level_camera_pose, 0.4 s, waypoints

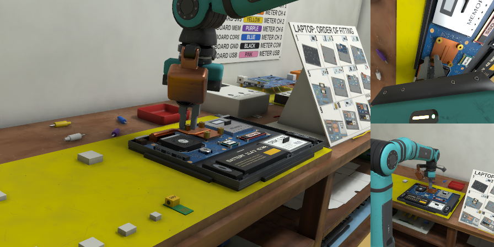R 28 230 846, 0 100 0, 99 0 -14, 11. Camera 1086, 3 27 96, 100 -10 0
R507557462500600500599500486011

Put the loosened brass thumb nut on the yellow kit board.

R507557462500600500579500562000
